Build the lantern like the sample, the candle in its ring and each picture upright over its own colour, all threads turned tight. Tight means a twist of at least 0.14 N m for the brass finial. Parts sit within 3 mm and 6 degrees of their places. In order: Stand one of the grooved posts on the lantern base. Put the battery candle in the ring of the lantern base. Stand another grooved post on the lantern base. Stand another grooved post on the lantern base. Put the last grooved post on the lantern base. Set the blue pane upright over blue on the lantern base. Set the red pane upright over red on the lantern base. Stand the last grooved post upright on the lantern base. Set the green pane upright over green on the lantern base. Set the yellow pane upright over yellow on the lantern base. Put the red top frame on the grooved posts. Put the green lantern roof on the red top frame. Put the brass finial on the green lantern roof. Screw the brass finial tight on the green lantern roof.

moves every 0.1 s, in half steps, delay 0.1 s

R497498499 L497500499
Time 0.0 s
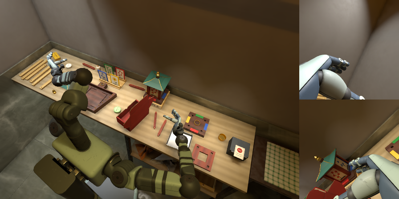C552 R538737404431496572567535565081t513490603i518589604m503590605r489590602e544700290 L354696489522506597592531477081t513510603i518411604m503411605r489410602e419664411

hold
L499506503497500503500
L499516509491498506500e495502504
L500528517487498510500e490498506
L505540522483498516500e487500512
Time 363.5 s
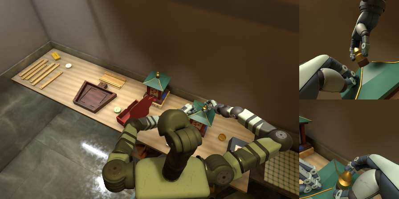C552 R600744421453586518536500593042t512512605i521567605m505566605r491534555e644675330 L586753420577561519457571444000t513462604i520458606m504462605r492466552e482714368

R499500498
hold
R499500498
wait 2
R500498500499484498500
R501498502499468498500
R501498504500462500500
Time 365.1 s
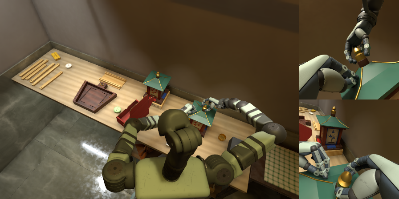C552 R600744421452587487474500596033t513518604i520564605m505563605r491534555e639673339 L586753420577561519457571444000t513462604i520458606m504462605r492466552e482714368

R496500500500466500500t500499500i500499500m501500500r500500501
R497498499500478500500t500505500i500497500m500498500r499500500
R497498499t500494501i500502501m500503501r500500501
Rt499495501
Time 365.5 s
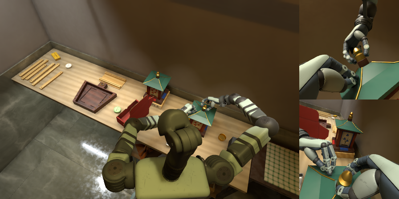C552 R600744422456587476452500588028t513520604i520561605m505560605r492534555e635673346 L586753421577561519458571444000t513462604i520458606m504462605r492466552e482714369

Rt499497500i500499500m500499500
Rt500501500i500495500m500495500
Rt500501500i500494500
Ri500495500m500495500
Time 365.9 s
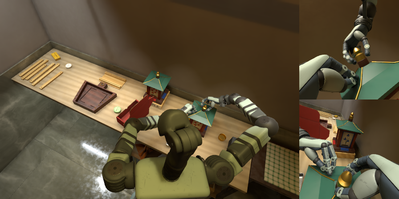C552 R600744422456587476452500587030t512517604i520559605m505560605r492534555e635673346 L586753420577561519457571444000t513462604i520458606m504462605r492466552e482714368

Ri500495500m500495500
Rt500506499i500498499m500498499
Rt501517496i499493498m500494498r500500498
Rt503528491i498488496m499489495
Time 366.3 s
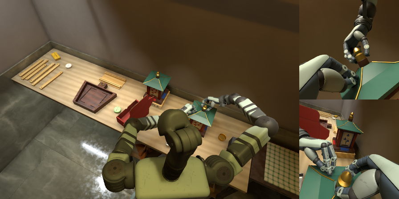C552 R600744422456586476452500588022t512519604i520554605m505554605r492534555e635673346 L586753420577561519457571444000t513462604i520458606m504462605r492466552e482714368

R499498498500502500500t503529489i498486495m499487494r500500498
R501498497500516500500t503529489i498485495m499485494r500500498
R500498496500532500500t503530488i498484494m500484493r500500498
R502498495500538500500t504530487r500500498e524508464
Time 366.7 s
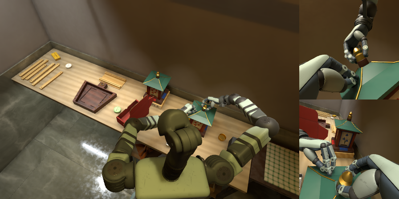C552 R600744422455586478456500590018t512523604i519552605m505554605r492534553e636673344 L586753421577561519458571444000t513462604i520458606m504461605r492466552e482714368

R502498495500538500500t505528489i498486495m500485493r500500498
R501498497500538500500t506524491i498488495m499487494r500500498
R501498497500538500500t507521493i498490496m498488495r500500498
R500498496500538500500t509518495i499492497m498489496r500500498
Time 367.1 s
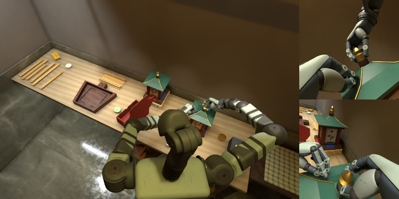C552 R600744421451587492483500599017t508523604i520552605m507555605r492534550e641674336 L586753420577561519457571444000t513462604i520458606m504461606r492466552e482714368

R500498496500538500500t510516496i499493497m498490496r500501498
R501500497500540500500t511514497
R503500497500540500500t512513497i498494498m499490496
R502498495500540500500i498495498m499488495r500501499
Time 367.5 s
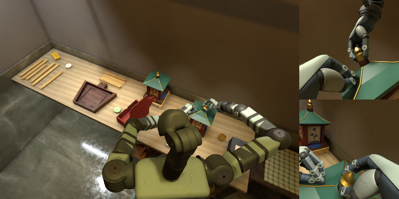C552 R600744421450587506512500599018t507523604i520551605m506557606r492535548e643676331 L586753421577561519458571444000t513462604i520458606m504461606r492466552e482714368

R502500495500536500500t504513496m499487494
R502500495500522500500t499511496i500497499m499487494
R502500495500508500500t496510497i500497499m499486494
Rt495509497
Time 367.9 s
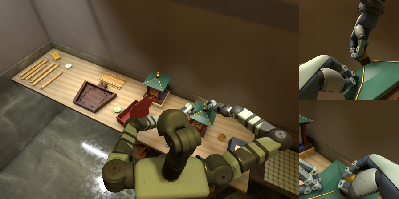C552 R600743421453587518535499594007t519530603i519546603m505554605r492536547e643675331 L586752420577561519458571444000t513462604i520458606m504461606r492466552e482714368

Rt495507498i500498500m500487495
Rt496506498m500491496
Rt495504499i500500501m500492497 Lt500498499i500502499m501503499r500500499
Rt495502500i500502501m500493498 Lt500499499m500503499
Rt494500500i500503501m500495498
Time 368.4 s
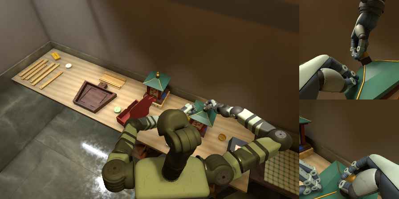C552 R600743421453586519536499593006t517530603i519544603m505552605r492536547e643675330 L586752420577561519458571444000t513462604i520458606m505461605r492466552e482714368

Rt495499500i501504501 Li500501500
Rt495499500m500496498r500500501 Lm500502499
Rt495498500i501503501m500497499r500499502 Lt499498499
Rr500499503 Lt499499499m500502499
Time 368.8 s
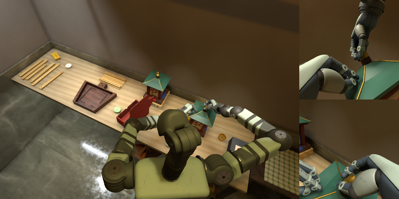C552 R600743421453586519536499593012t515527604i520548604m505553605r492536548e643675330 L586752420577561519458571444000t513462603i521457606m505461605r492466551e482714368

Rm500498499r500499503
Rm500497499
Rr500500502
Rt499501500m500498499r500500501
Rt500501500m500499500r500500499
Rt500499500m500501500
Ri500501500 Lt500499499
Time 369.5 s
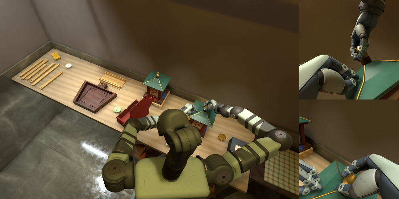C552 R600743421453586519536499593015t515524604i520549605m506555606r492535550e644675330 L586753421577561519458571444000t513463603i521457606m504461605r492466551e482714368

Rt499498500i500502500m500501500
L500506496m499501500
R501500497t499498500i500503500m499501499
Rt499496500i500504500m499503499
Lm500501500
